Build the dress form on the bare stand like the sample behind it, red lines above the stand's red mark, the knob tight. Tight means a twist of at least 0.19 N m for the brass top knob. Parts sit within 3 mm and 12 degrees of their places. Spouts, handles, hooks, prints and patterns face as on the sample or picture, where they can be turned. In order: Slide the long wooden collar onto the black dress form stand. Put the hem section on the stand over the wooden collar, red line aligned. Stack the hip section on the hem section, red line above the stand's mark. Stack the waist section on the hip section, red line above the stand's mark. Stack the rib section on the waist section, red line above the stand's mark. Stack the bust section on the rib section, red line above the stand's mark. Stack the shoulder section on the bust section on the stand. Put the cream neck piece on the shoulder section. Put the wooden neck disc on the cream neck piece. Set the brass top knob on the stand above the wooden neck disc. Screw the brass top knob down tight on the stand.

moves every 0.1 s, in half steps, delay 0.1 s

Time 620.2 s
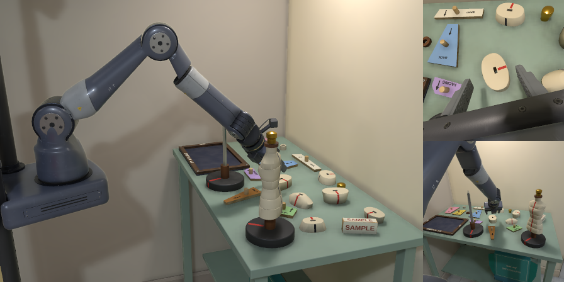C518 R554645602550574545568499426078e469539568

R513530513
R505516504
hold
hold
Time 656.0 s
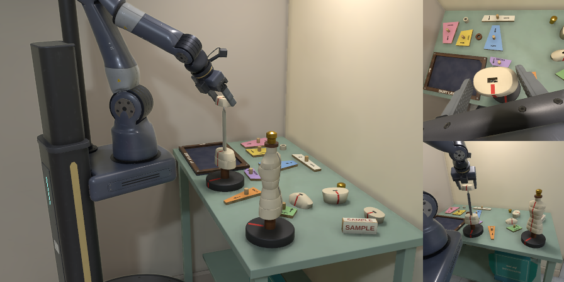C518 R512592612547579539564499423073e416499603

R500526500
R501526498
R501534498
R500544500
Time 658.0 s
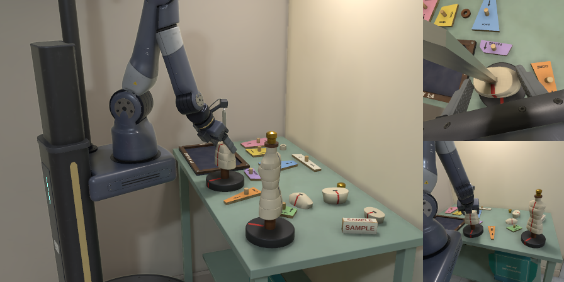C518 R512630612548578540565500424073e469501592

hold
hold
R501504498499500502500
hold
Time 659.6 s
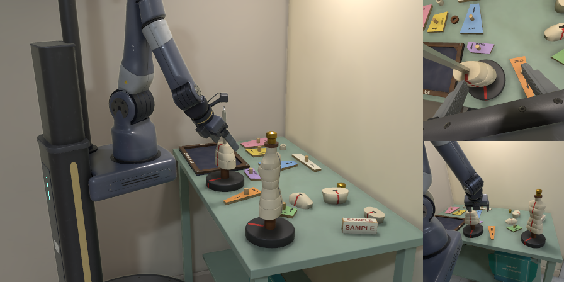C518 R515620591552578535555500417091e455498589

R569504432497536500500
R574514445499538502500
R577518454497538503500
R579520461497536503500
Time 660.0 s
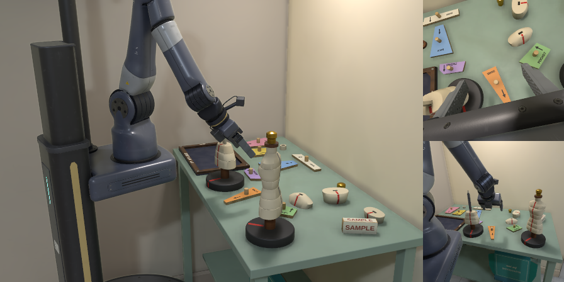C518 R530622579558579519531500405091e464500585

R578522466499536502500
R578522469500538500500
R578520469500538500500
R580520470499538502500
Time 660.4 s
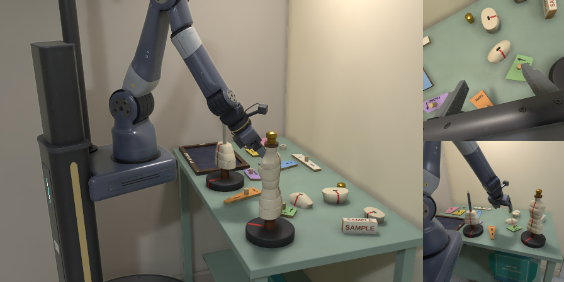C518 R547627571560580502504500400091e477506584

R580520470499538502500
R580518470498536499500
R582518470498536499500
R582518470500536500500
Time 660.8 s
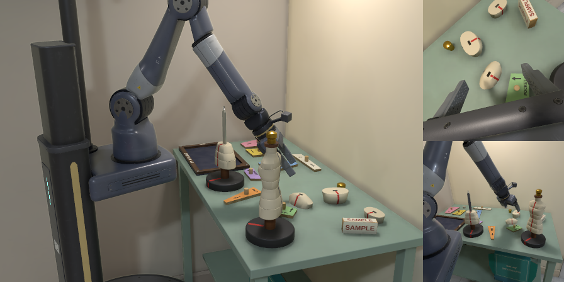C518 R565632565558580485476499403091e490513584

R581518468500538500500
R581516468500538500500
R584516468500536500500
R584518468500536500500
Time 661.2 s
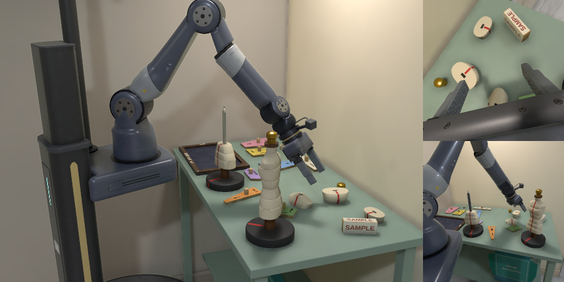C518 R583636558551581470450499413091e502523585

R582518470500536500500
R582518470500538500500
R578518469500536500500
R575520469500532500500
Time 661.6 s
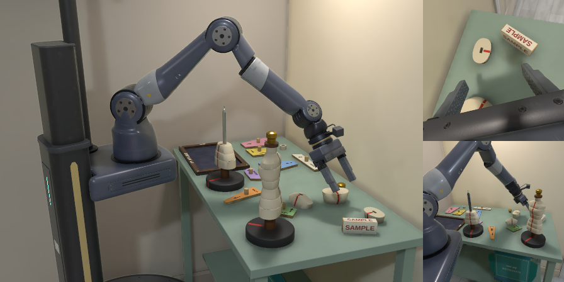C518 R601641551540581458429499430091e514538586

R567522472501530498500
R557524475501526498500
R541526479498518499500
R524528484498512499500
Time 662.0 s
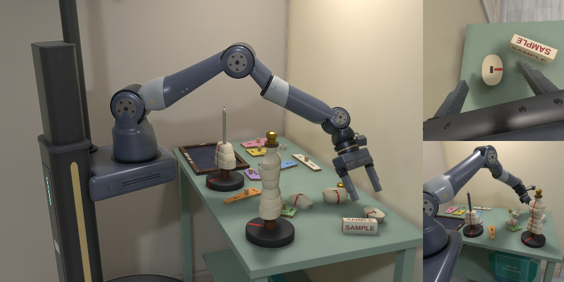C518 R614647546531582452417499445091e523556585

R509516492
hold
hold
R500496500500500500500
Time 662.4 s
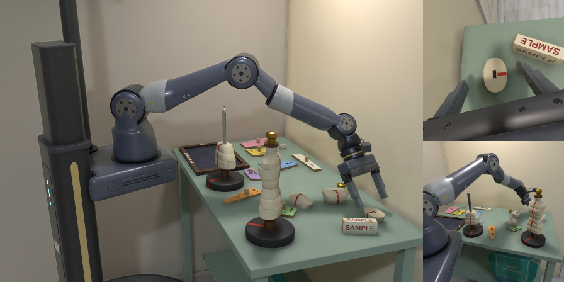C518 R615649545530582451415500447091e524560585

hold
hold
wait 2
R496498499
R494496501
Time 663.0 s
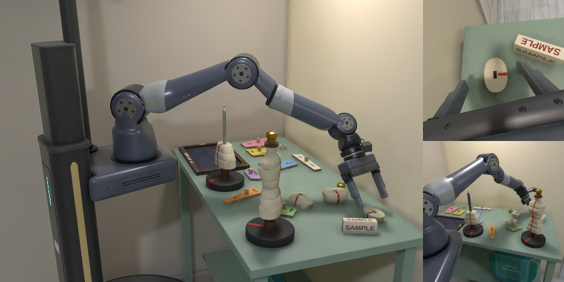C518 R615649545530582451415500447091e525560585

hold
hold
hold
R501512496500498500476
R504528493
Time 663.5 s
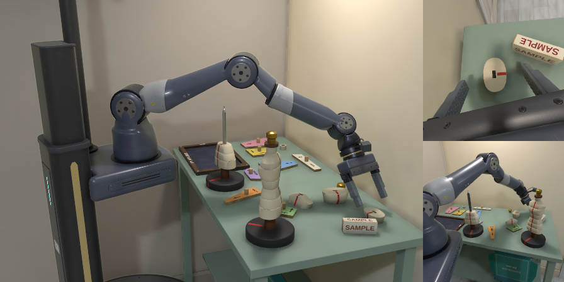C518 R615649545530582451415500447091e525561585

R505540488
R505542488
R503534490
R504522493
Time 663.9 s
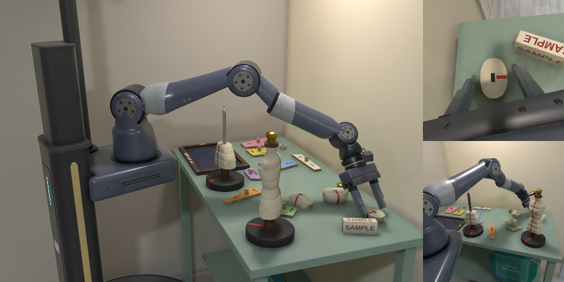C518 R616658542530582451416499446067e526569583

R501510496
hold
hold
R497498500501500498475
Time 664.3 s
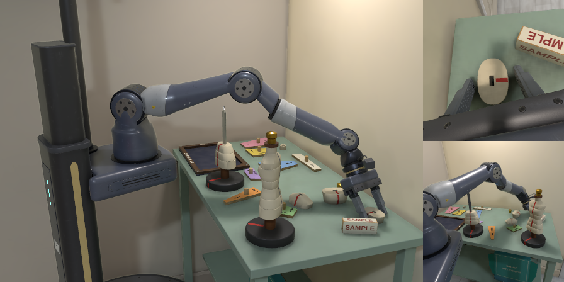C518 R617660542531582451416499446067e527570583

hold
hold
hold
hold
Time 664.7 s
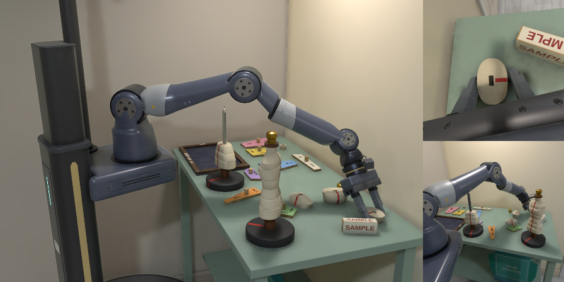C518 R617660542531582451416500446047e527570583

hold
R499494502500500500495
R499474502
R495450503
R475430518
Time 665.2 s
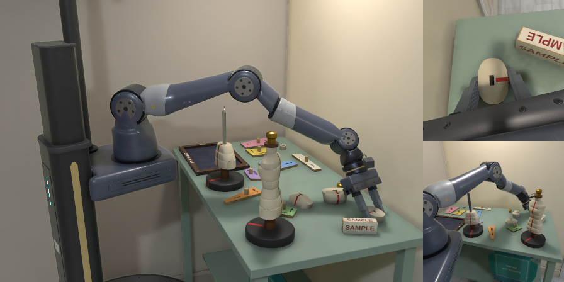C518 R617657542531582451416500446046e526566583

R452422533
R437422544500500503500
R429430551
R425436552
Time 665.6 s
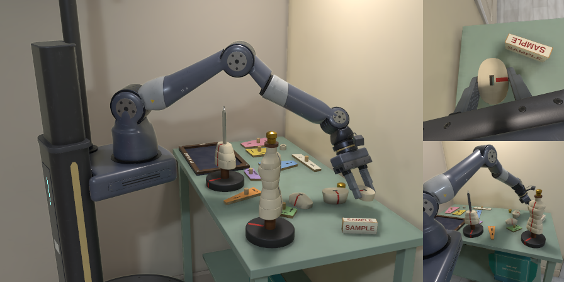C518 R606641549531582452416500446046e518544588

R424436554502500501500
R423440553
R421440554502498501500
R420440556500498503500
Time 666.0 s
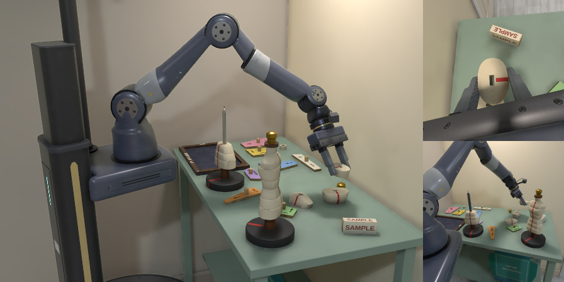C518 R590628561531582452416500446046e505525594

R421442554
R423444553
R420442553502498501500
R423444553
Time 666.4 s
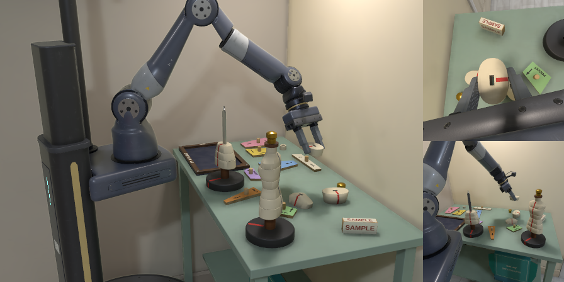C518 R573616572531583453417499445046e489511599

R420444553500498500500
R420446553498498499500
R420444553500496500500
R421446551500496500500
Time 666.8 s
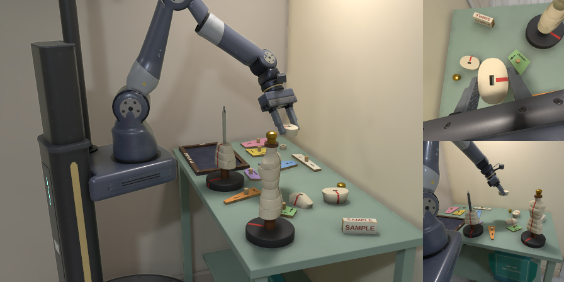C518 R556604583532582453418500443046e470502603

R420448553500496500500
R420450553500496500500
R417450553500496500500
R414454554500494500500
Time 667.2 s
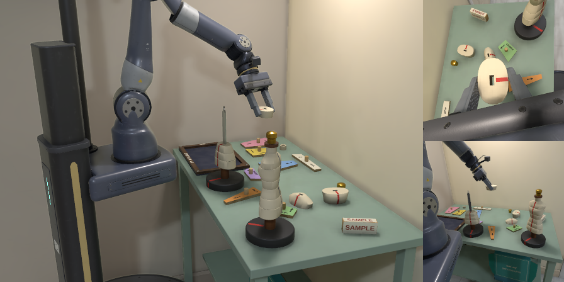C518 R538593595535582454420500440046e449496602

R413462552500494500500
R412476549500492500500
R416490545502492501500
R434500533500494503500
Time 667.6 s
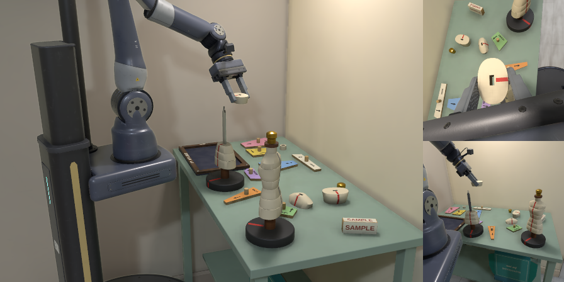C518 R519586605538581456423501436046e433496595

R457508521500496503500
R480508512
hold
R500500500
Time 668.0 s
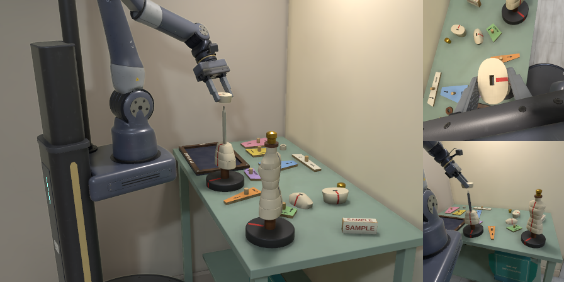C518 R511588609538582457425500434046e430496593

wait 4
R503500500
hold
hold
hold
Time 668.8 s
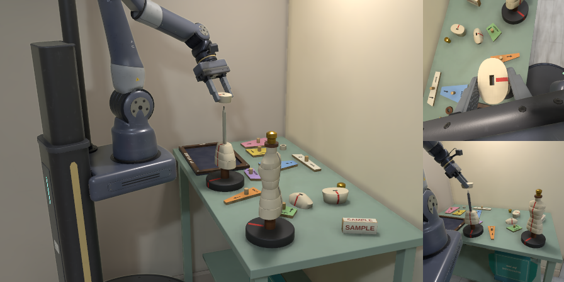C518 R511588609538582457425500434046e430496593

R500512500
R500524500500502500500
R500530500
R500528500
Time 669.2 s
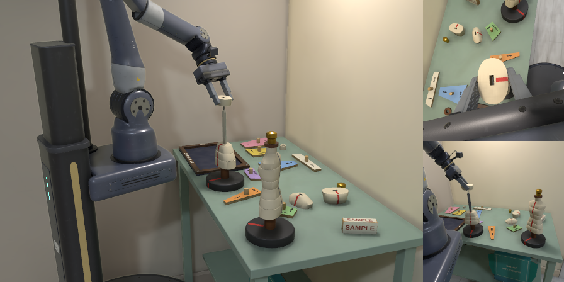C518 R511592609538582456424500435046e433496595

R500526500
R500528500
R501540498
R501556498
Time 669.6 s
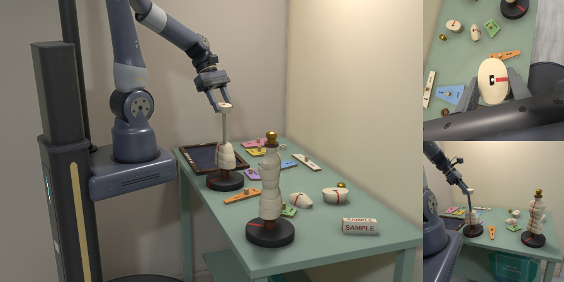C518 R511599609538582457424500435046e438496598

R500574500
R500586500
R500586500
R500574500
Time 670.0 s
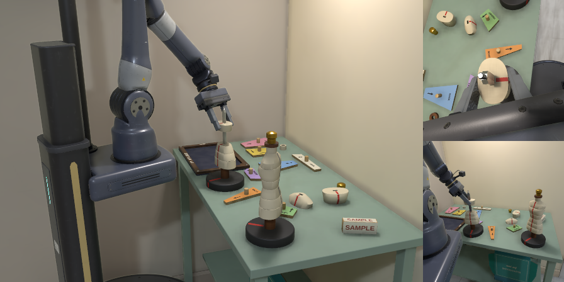C518 R511616609538582456424500435046e453497609

R498552499
R498532499
R500514500
hold
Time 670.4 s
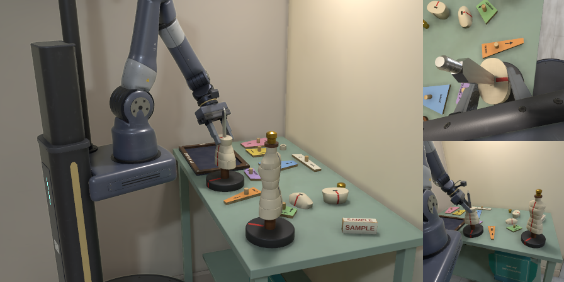C518 R511624609538582457424500435046e460500614

hold
R500504500500500500531
hold
hold
hold
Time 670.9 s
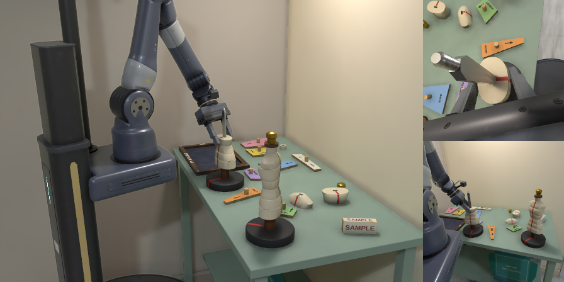C518 R511624610538582457424500435062e461500614

hold
hold
R494490508
R482476522502498501500
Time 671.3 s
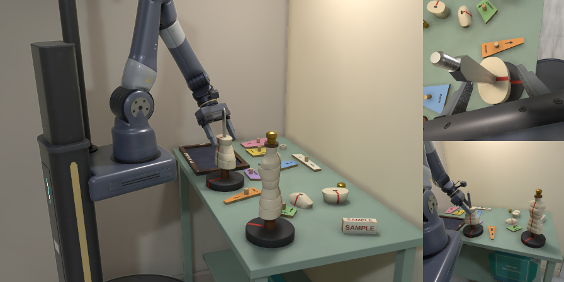C518 R511624610538582456424500435077e460500614

R488454518502494501500
R505430497500488500500
R528420476500486500500
R545424462501486498500
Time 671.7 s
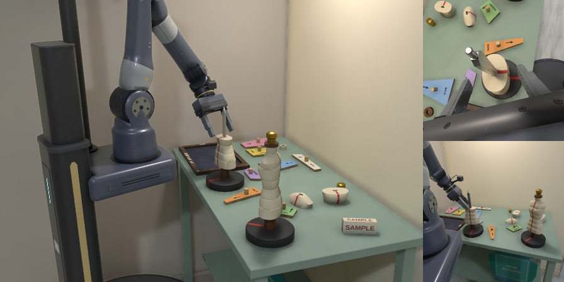C518 R511613611540582459429500430077e446496604

R561434454500484497500
R575442450498484493500
R588464451496482492500
R596492450495478493500
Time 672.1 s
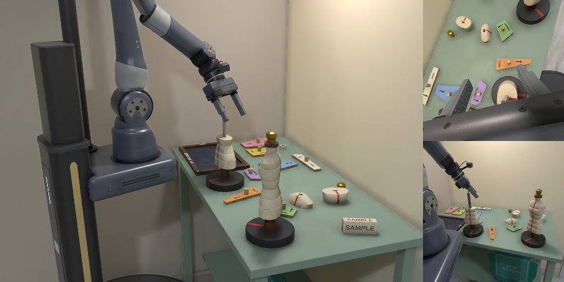C518 R525599602547581464437502422077e440496599

R595522454494476495500
R591544459492476494500
R589560462495474493500
R583568465498472496500
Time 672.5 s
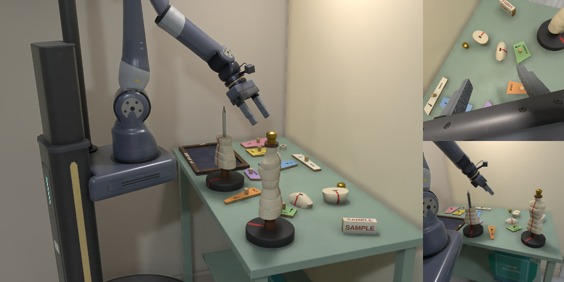C518 R545604592556577470452501412077e459498601

R576568467498472499500
R572566469500472500500
R568564471502474501500
R567562472500474503500
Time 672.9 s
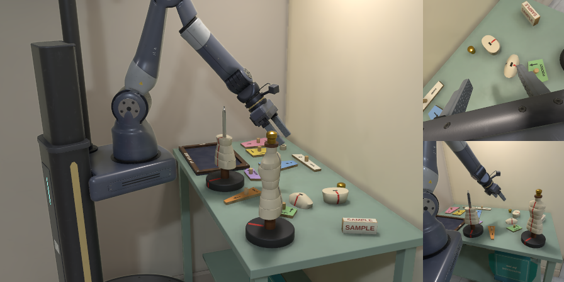C518 R561618585562577481470500404077e480506596

R567558475500474503500
R567556475502474504500
R569554474502474504500
R569554474502474507500
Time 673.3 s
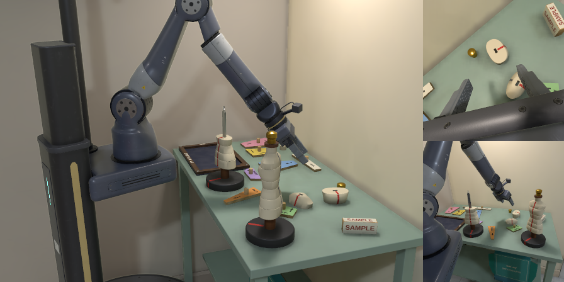C518 R576631579562578494489500401077e496517589

R564556475500476510500
R562560476498478512500
R551558482498482512500
R532546490498488509500
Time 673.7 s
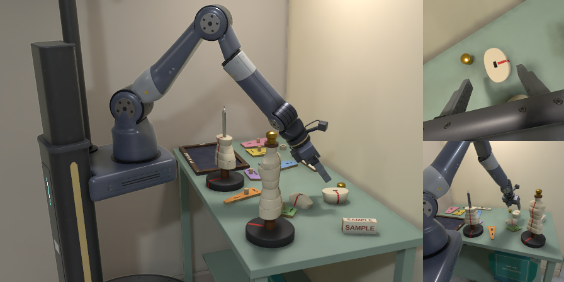C518 R590644574556583504506500400077e508530582

R515530497498492506500
R506512499
R502502501500500500500
R499498502
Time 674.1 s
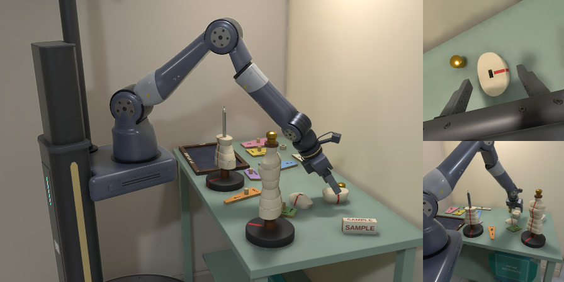C518 R594649573552585505511500401077e511534581

hold
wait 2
R497496500
hold
hold
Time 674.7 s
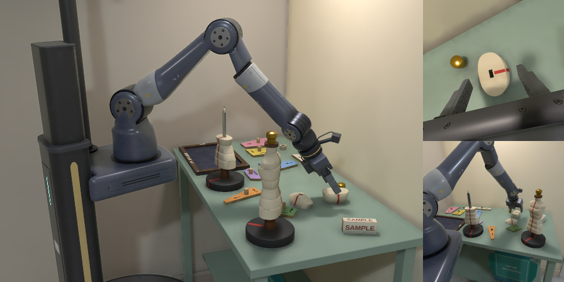C518 R593649573552585505511500401077e511534582

R499498502
hold
R499500502
R503514500
R510528500500502500500
R512540502
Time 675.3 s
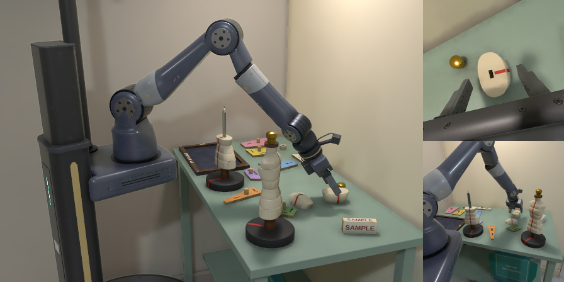C518 R595652573552585505510500401077e513537582

R513542503
R510534500
R507522501
R503510500
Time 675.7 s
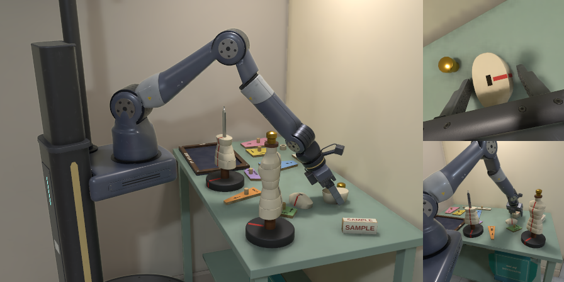C518 R597659574552585505510500400077e516543581

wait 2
R497498500
hold
R499498502500500500474
hold
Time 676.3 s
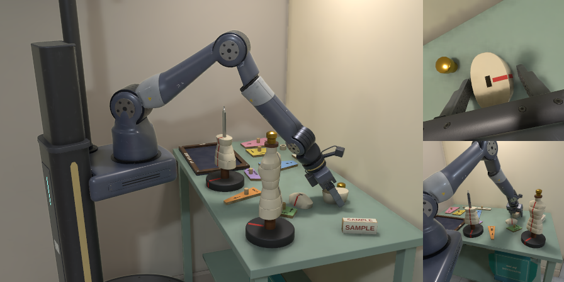C518 R597660574552585505510500400077e517543581

hold
hold
hold
hold
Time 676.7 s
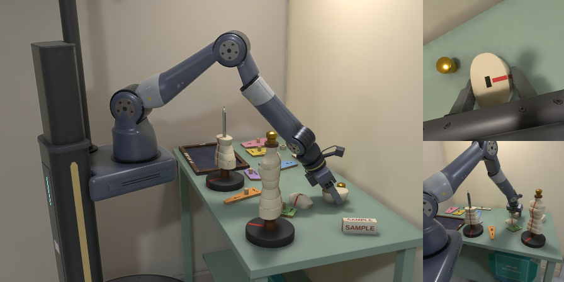C518 R597660574552585505510500400056e517543581

R498494499501500498493
R498476499500502497500
R496454502501502496500
R477440512501510493504
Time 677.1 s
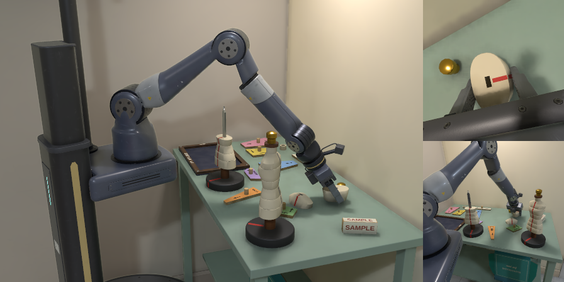C518 R597655574554584505509500400056e515540582

R456434518502518488500
R443436525500522490500
R435442529501524493500
R433448530501524496500
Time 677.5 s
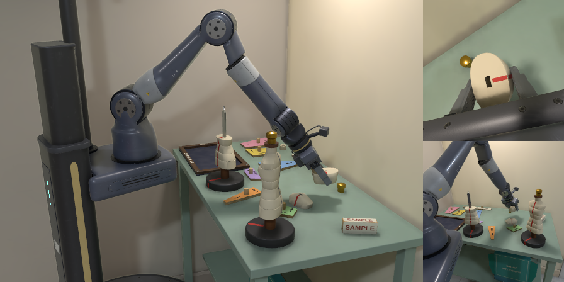C518 R586642579560580497493501400056e505525588

R433450530501526496500
R435450529500526497500
R435448529498526499500
R435448529499526502500
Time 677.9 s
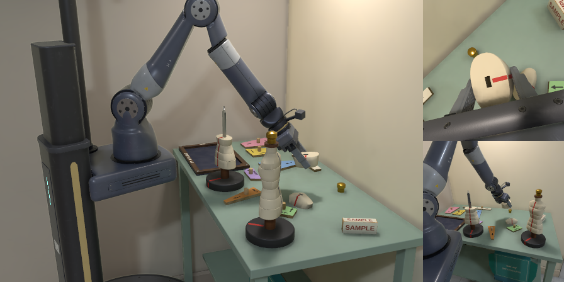C518 R572631585561578485475501403056e493514596

R433446530499528502500
R433440530500528500500
R432436532502530501500
R431432534502530501500
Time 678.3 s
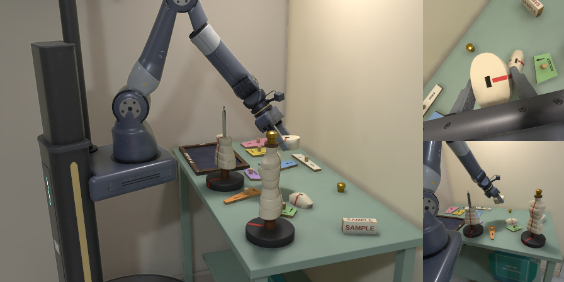C518 R558618592556578472455501411056e476504602

R432428535503530503500
R431426534505530504500
R431426534505528504500
R431426534505526504500
